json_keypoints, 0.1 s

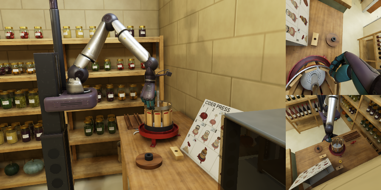R 460 -128 220, 19 41 -89, -46 -76 -45, 0, tips 16 41 123, 23 56 124, 6 55 124, -10 42 56, -22 42 51. Base. Camera 199 -1204 515, 19 96 -20, 98 -20 -3
{"arm": {"points": [436.7, -177.7, 326.5, 464.5, -120.7, 224.1, 455.3, -136.0, 215.0], "thumb": [16.4, 41.1, 122.6], "index": [22.9, 56.2, 124.0], "middle": [5.9, 55.5, 124.0], "ring": [-10.4, 42.5, 56.0], "little": [-22.0, 41.7, 50.9]}, "base": [0.0, 0.0, 0.000]}

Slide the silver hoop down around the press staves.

{"arm": {"points": [438.3, -178.4, 324.0, 465.0, -121.1, 221.6, 456.1, -136.5, 212.6], "thumb": [15.4, 52.1, 118.6], "index": [21.9, 51.2, 123.0], "middle": [5.7, 50.7, 121.9], "ring": [-10.4, 43.5, 56.0], "little": [-21.4, 41.0, 51.1]}}
